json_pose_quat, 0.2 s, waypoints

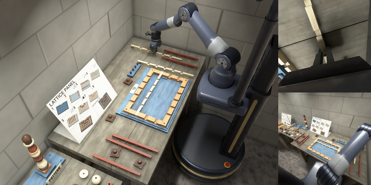R 601 -208 17, 0 0 -100, 0 -100 0, 13. Base. Camera 35 1237 1227, 30 -61 -73, -90 -43 -1
{"arm": {"position": [0.601, -0.208, 0.017], "rotation": [0.002, 1.000, -0.001, -0.001], "gripper": 0.013}, "base": [0.000, 0.000, 0.000]}

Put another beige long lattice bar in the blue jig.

{"arm": {"position": [0.598, -0.200, 0.044], "rotation": [0.002, 1.000, 0.012, -0.001], "gripper": 0.000}}
